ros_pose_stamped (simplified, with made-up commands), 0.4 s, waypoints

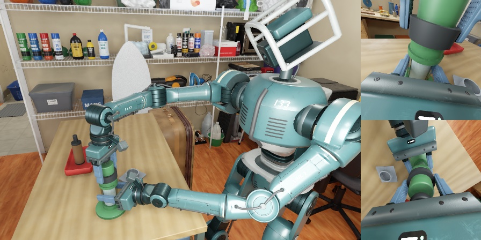R 598 -215 154, 1 -1 -100, 79 61 0, 65. L 606 -225 71, 62 -76 -20, -78 -63 0, 55. Base. Camera 745 405 628, -53 -74 -42, -82 57 2
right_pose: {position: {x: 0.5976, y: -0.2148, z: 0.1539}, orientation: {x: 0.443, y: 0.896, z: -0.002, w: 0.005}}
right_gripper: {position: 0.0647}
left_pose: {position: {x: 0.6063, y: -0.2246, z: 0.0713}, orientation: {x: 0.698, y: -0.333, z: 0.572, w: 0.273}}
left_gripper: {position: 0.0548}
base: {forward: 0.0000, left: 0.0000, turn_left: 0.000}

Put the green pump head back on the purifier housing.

right_pose: {position: {x: 0.6010, y: -0.2163, z: 0.1529}, orientation: {x: 0.443, y: 0.896, z: -0.001, w: 0.004}}
right_gripper: {position: 0.0552}
left_pose: {position: {x: 0.6081, y: -0.2235, z: 0.0659}, orientation: {x: 0.702, y: -0.333, z: 0.568, w: 0.271}}
left_gripper: {position: 0.0452}
base: {forward: -0.0001, left: -0.0001, turn_left: 0.000}
